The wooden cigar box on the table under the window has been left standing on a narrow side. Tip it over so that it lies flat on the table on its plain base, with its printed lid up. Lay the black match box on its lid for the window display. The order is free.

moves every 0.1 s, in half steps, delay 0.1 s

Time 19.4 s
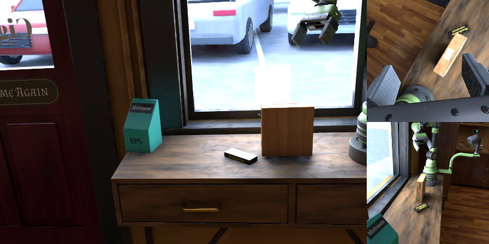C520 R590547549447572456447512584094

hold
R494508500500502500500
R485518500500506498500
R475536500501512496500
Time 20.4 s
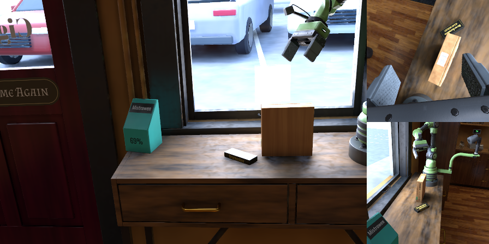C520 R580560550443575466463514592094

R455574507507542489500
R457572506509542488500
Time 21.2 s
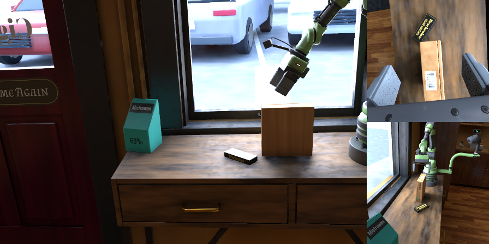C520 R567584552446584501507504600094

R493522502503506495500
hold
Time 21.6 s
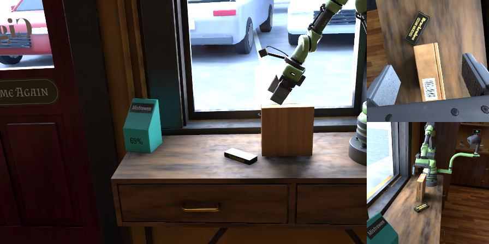C520 R565589553449586506513500599094

hold
R498504500500500498500
R494522499501500494500
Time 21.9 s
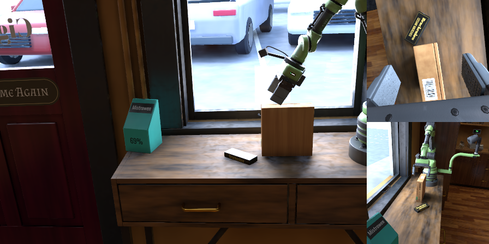C520 R565589553449586506513500599094

R490540498500500490500
R486558499500500485500
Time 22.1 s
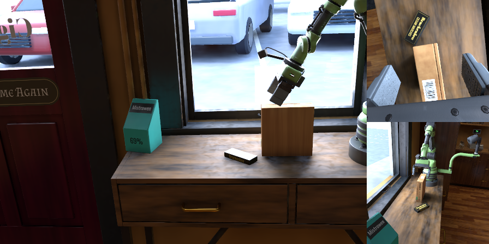C520 R564591553451587507513500599094

R485566500498500485500
R485564500498500485500
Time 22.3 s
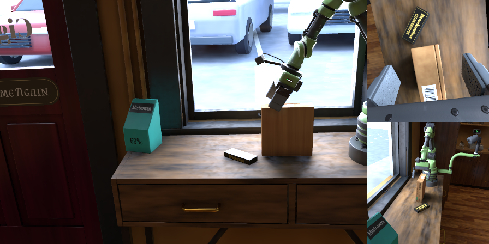C520 R563596552454589506513500599094

R489552501497500487500
R494534500
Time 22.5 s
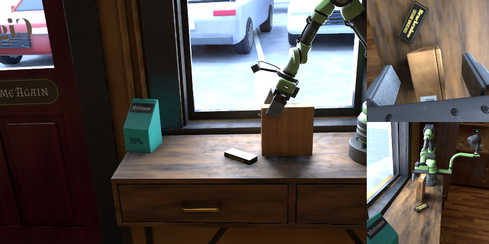C520 R562601553458591506513500599094

hold
hold
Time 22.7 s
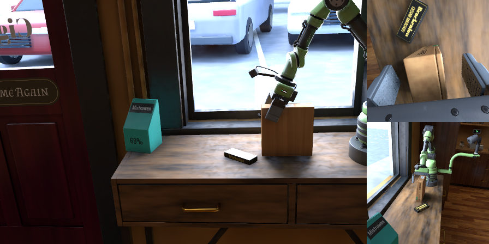C520 R561604553460592505513500599094

hold
R500500500500500500460
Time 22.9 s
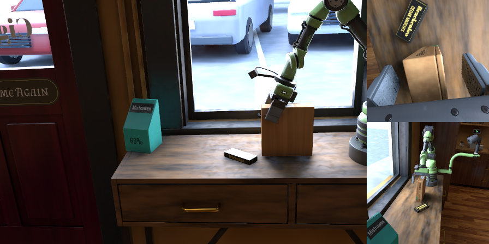C520 R561604553461592505513500599094

R500500500500500500460
R500500500500500500460
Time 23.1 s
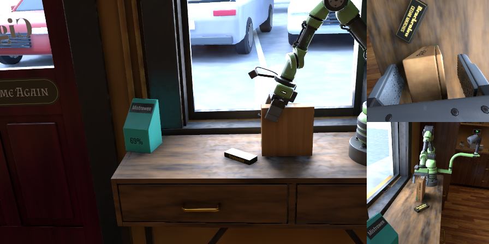C520 R561604553461592505513500599071

R500500500500500500460
R500500500500500500460
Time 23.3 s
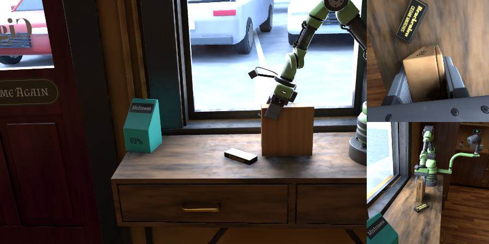C520 R561604553461592505513500599042

R500500500500500500490
R500500500500500500490
R500498498502500500490
R499496496
